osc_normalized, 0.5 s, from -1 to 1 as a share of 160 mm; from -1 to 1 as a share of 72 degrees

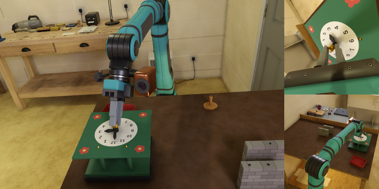R 837 -56 1051, 56 -8 -83, -82 11 -56, 20. Base. Camera 1335 164 1453, -83 -21 -51, -19 98 -10

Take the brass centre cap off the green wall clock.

[0.040, -0.006, 0.040, 0.000, 0.000, 0.000, 1.00, 0.000, 0.000, 0.000]
